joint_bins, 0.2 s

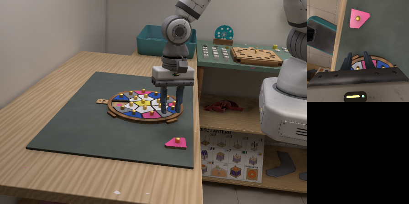R joints -32 29 120 7 31 -95, 431 250 70, -4 5 -100, 86 52 0, 32. Torso joints 511. Camera 269 1085 447, 23 -89 -39, -96 -28 7

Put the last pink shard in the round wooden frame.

102 132 121 115 129 177 75 128
